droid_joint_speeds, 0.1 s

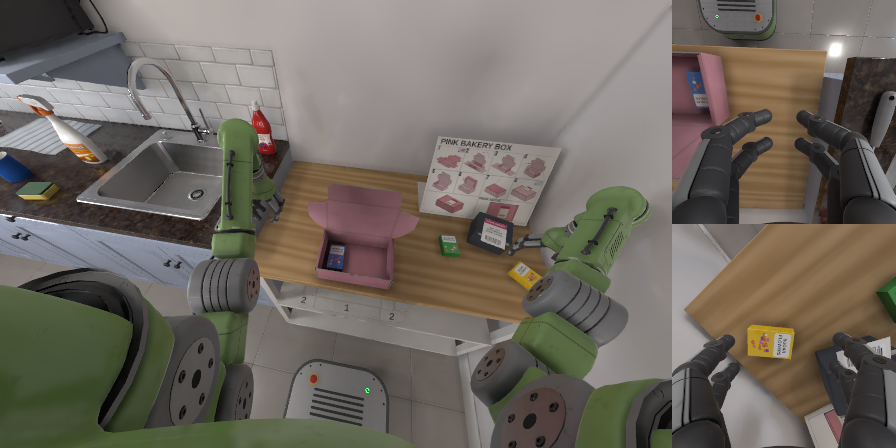R joints 37 31 50 18 44 -125 -47, 531 -537 912, -1 1 -100, 60 80 0, 110, tips 19 -63 147, 18 63 147, -18 63 147, -18 -63 147. L joints 13 -7 97 28 73 -162 -30, 505 295 1006, 0 0 -100, 0 100 0, 26, tips 18 21 147, 18 -21 147, -18 -21 147, -18 21 147. Torso joints 695. Base. Camera 107 11 1534, 59 10 -80, 17 -99 0

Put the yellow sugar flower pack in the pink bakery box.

[0.11, 0.52, -0.72, 0.14, -0.01, 0.01, 0.20, 0.13, 0.000, 0.000, 0.000, 0.000, 0.000, 0.000, 0.000, 0.000, 0.000, 0.000, 0.000, 0.000, 0.00, 0.00, 0.02, -0.02, -0.04, 0.04, -0.04, 0.79, 0.000, 0.000, 0.000, 0.000, 0.000, 0.000, 0.000, 0.000, 0.000, 0.000, 0.000, 0.000, 0.001, 0.000, 0.000, 0.00]
